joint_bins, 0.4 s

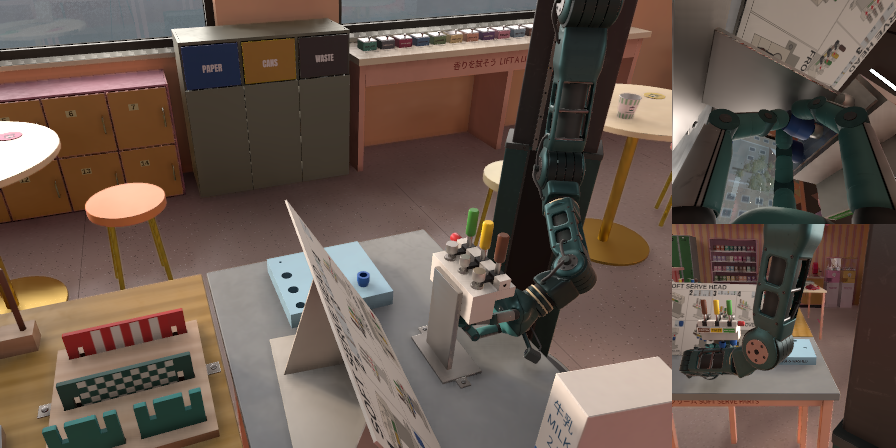R joints -12 5 70 -56 -61 90, 519 -124 90, 58 -81 6, -6 3 100, 10, tips 0 -4 145, 15 9 150, -17 10 151. Torso joints 791. Base. Camera 1307 -59 750, -80 -31 -52, -36 93 0

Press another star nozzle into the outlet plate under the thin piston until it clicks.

128 126 140 136 122 117 0 128 128 128 128 128 128 128 128 128 128 128 128 128
